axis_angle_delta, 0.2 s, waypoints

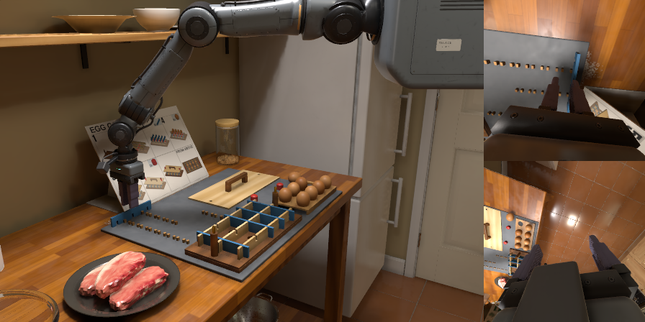R 390 -29 443, 0 0 -100, 0 -100 0, 94. L 69 813 74, 0 0 -100, 56 83 0, 24. Base. Camera -1050 417 559, 95 6 -30, 6 -100 -1

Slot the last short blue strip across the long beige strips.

right position: 0.0 0.0 0.0
left position: 0.3 1.8 -0.8; rotation: 0.12 0.01 0.99 4.0
base: 0.0 0.0 0.0
